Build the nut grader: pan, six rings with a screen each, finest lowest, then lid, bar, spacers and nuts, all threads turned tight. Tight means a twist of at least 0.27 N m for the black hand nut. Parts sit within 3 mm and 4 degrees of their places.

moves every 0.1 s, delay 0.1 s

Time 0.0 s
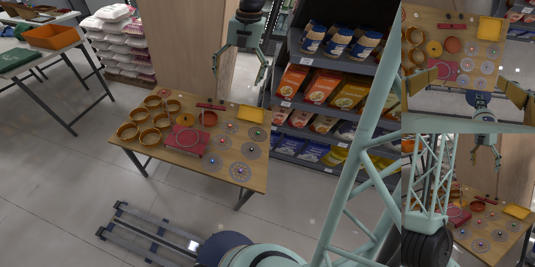C552 R540599412500600500594500465176e546455309

hold
B500503500
B500511500
B500523500
B500535500
B500546500
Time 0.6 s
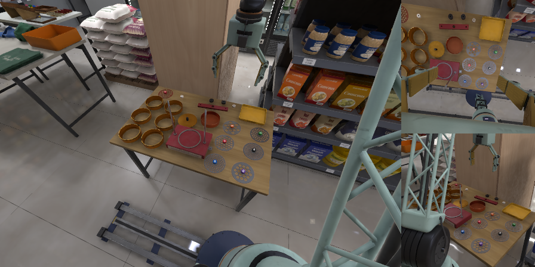C552 R540599412499600500594501466176e546455309

B500554500
B500560500
B499564500
B499565499
B500564499
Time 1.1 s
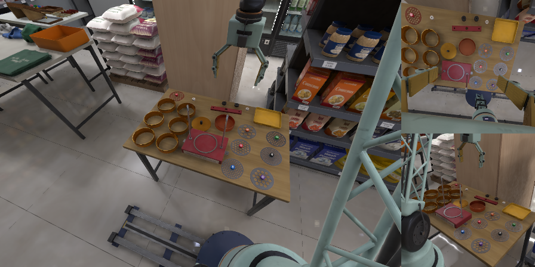C552 R540599412500600500594500466176e546455310

B500561500
B500556500
B500549500
B500540500
B500528500
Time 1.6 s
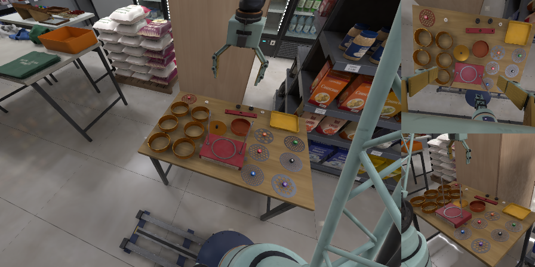C552 R540599412500600500594500466176e546455310

B500516500
hold
hold
hold
hold
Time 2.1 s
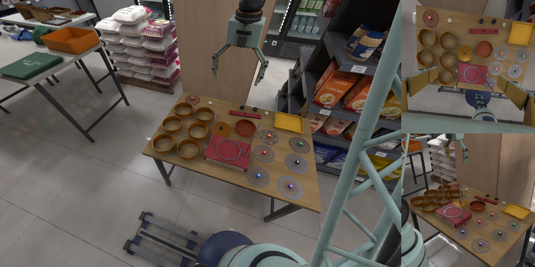C552 R540599412500600500594500466176e545455310

hold
hold
R502504501500499500485
R505510502500497500500
R509521504500496500500
R512531505500495500500
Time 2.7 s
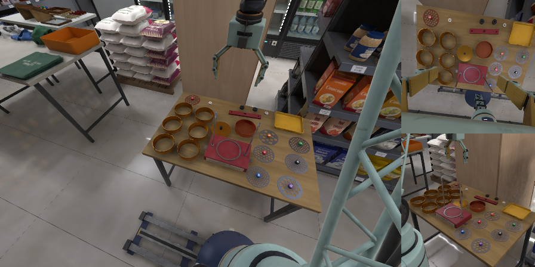C552 R541601412500600500595500468165e547457312

R517540507500495500500
R520546508500494500500
R522549508501493500500
R522550508501492500500
R522550508501492499500
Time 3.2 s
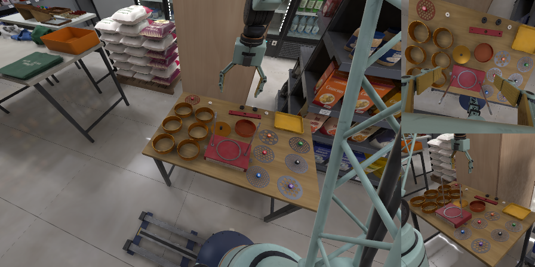C552 R550624416499600499598500479161e551466326

R522550509501491499500
R521550508502490499500
R522550508502490500500
R521551508501490500500
R521550509501490499500
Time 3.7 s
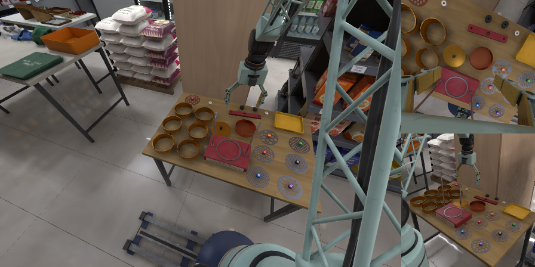C552 R561647420499600499600501494161e557477339

R521550509502491499500
R521550509502491499500
R521550508502492499500
R520549508502493499500
R518546507502494499500
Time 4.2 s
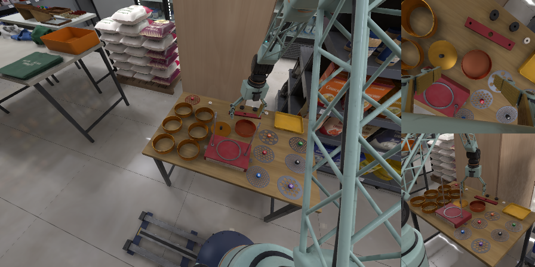C552 R572676424499600499599501512161e566498357

R516541506501495499500
R513533505501496499500
R509527504502497499500
R505518502502498500500
R502511501
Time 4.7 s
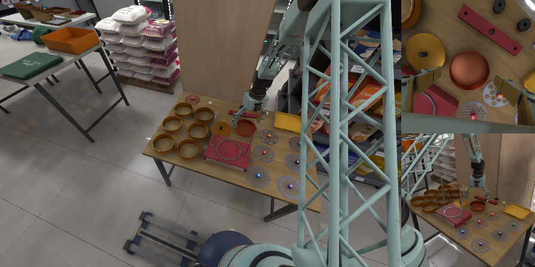C552 R579693427500600499598500519161e570509364

R501505501
R500501500500500499500
hold
hold
R499501499500488500500
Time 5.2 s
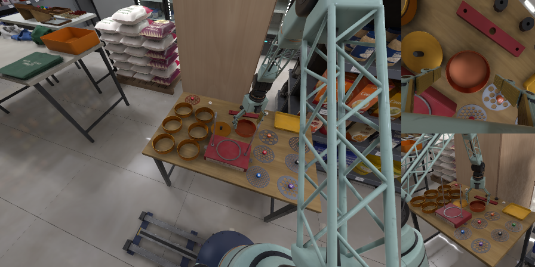C552 R580696427500600500598500520161e571511366

R499501499500478500500
R499500500500483500500
R500500500500493500500
hold
hold
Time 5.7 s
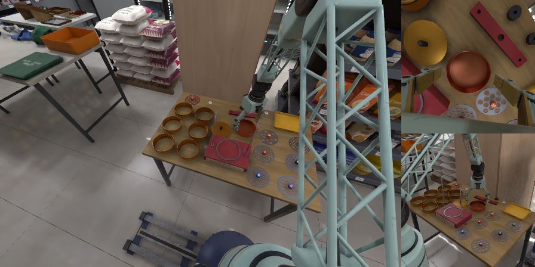C552 R579696427500600500591500541161e570511366

R500500501500493500500
R500500501500486500500
R500500500500489500500
hold
hold
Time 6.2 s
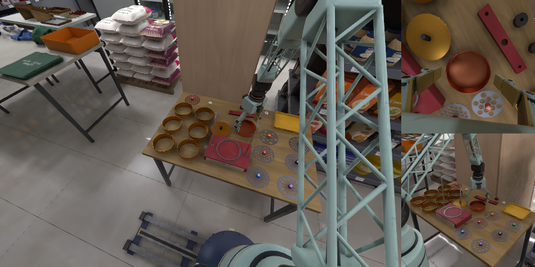C552 R579696427500600500585500552161e570511366

hold
R500500501500496500500
R500500501500493500500
R500500501500494500500
hold
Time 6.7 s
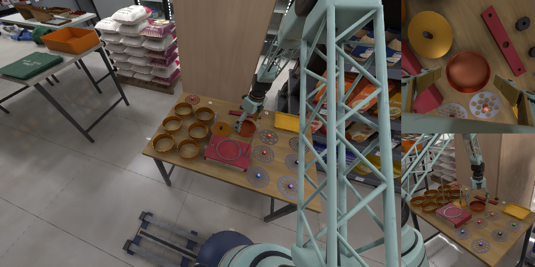C552 R579696427500600500582500558161e570511366

hold
hold
R500500499
hold
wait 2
R500503500
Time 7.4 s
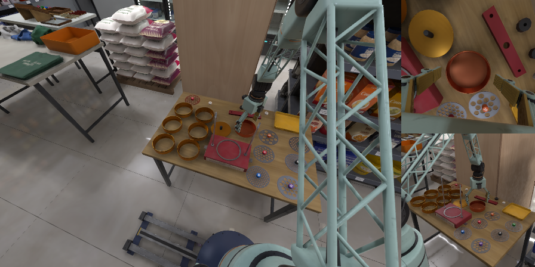C552 R579696427500600500581500559161e570511366

R500507500
R500512500
R500513500
R500511500
R500507500
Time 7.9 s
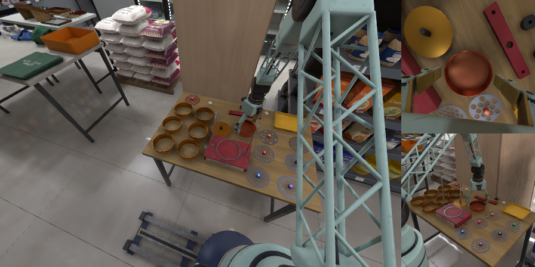C552 R579701427500600500581500559161e571515368

R500503500
hold
hold
R500500500500500500483
hold
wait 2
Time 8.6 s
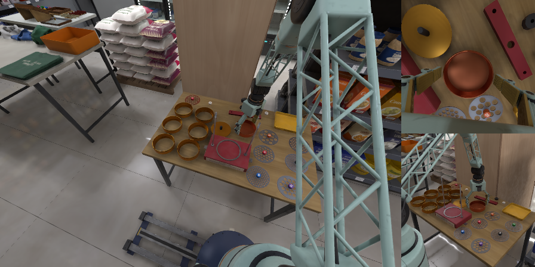C552 R579702427500600500581500559154e571516368

hold
hold
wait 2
R499495500
R498489498
R493480493
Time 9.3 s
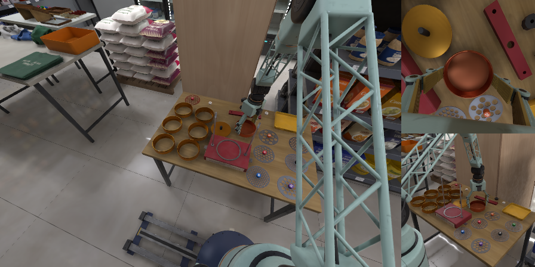C552 R579700427500600500581500559145e570514367

R487473486500499500500
R477469478
R470469471500499500500
R465474466499498500500
R463479463
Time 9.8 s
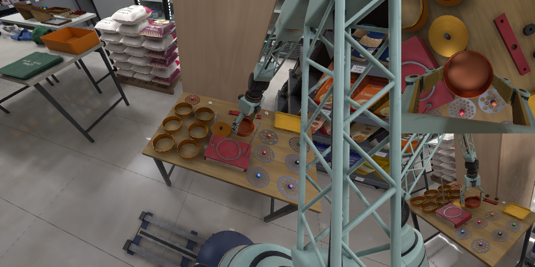C552 R567686415501600502580498560145e561498358

R463484462498498501500
R464488459498498501500
R467492456498498501500
R470497453498498501500
R476501455
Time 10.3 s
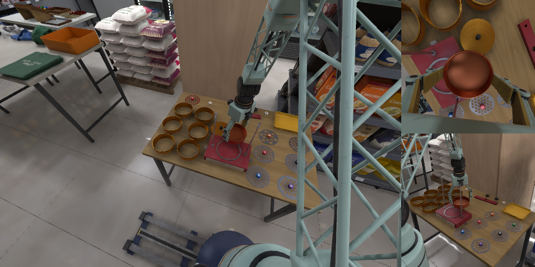C552 R549681394501600502578498563145e549486348

R481505458498499501500
R487509467498499501500
R492512475
R496512486
R498510494
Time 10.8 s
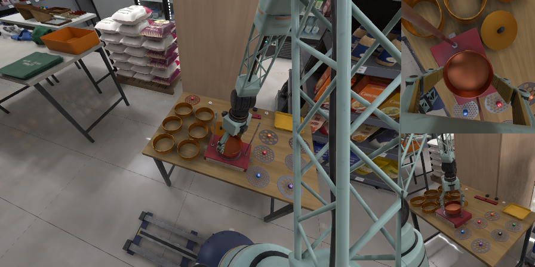C552 R543685379500600501577499564145e544485347

hold
hold
hold
R500500500
R500501500
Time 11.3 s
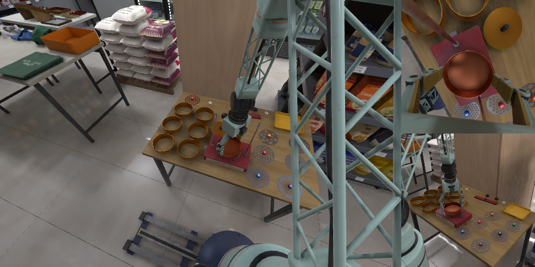C552 R542686378500600500577500564145e544487349

R500502500500499500500
R500504500
R500506500
R500508500
R500508500
